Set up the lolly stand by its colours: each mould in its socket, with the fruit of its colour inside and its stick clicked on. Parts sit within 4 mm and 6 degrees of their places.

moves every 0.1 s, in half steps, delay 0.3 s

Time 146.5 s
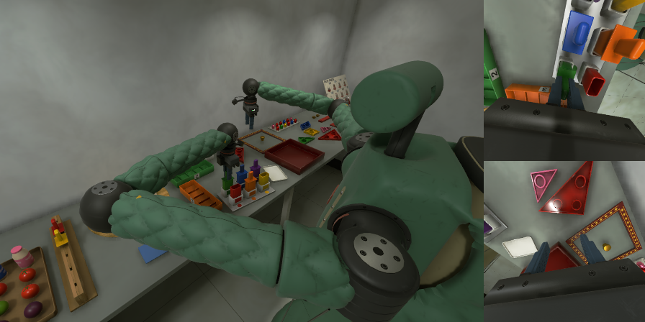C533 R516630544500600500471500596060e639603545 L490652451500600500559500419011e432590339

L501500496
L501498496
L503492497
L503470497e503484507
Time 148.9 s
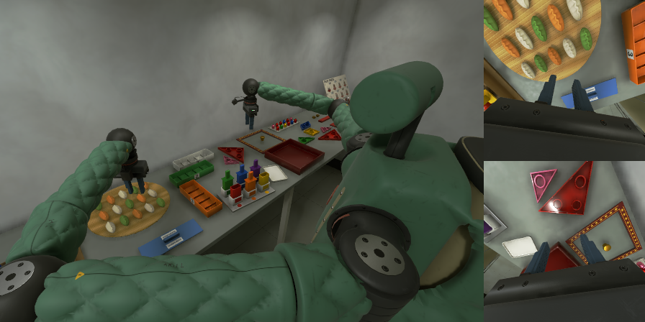C533 R516630544500600500471500596060e640603545 L399643409501600500599499514032e429587286

L386506445501460502500
L387502447500460502500
L387504445500460500500
L391504446500466500500
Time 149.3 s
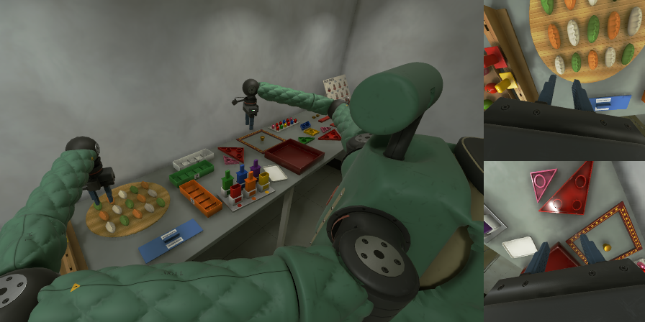C533 R516630544500600500471500596060e640603545 L374644398500600501590499543032e429588283

L397504447500474502500
L419504459500484502500
L447502473
L473498485
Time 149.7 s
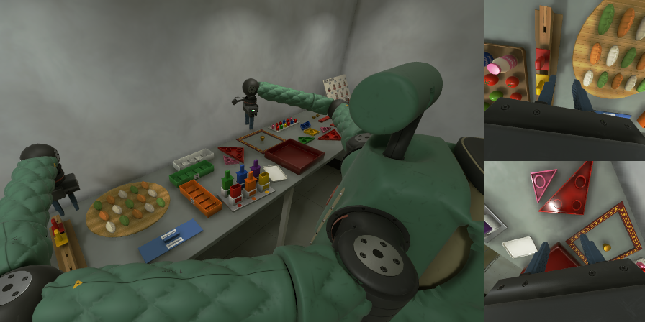C533 R516630544500600500471500596060e640603545 L353646388501600500577499563032e429589285

hold
hold
hold
L502520499500498502500
